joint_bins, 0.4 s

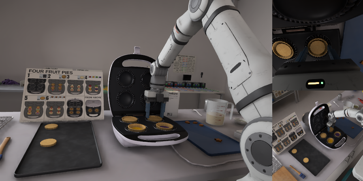R joints 5 34 94 0 52 -2, 630 -50 88, 0 0 -100, -6 -100 0, 66. Torso joints 531. Base. Camera -102 352 327, 92 -37 -15, -36 -93 7

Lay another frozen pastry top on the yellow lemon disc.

123 121 127 129 135 133 153 128 128 128 128
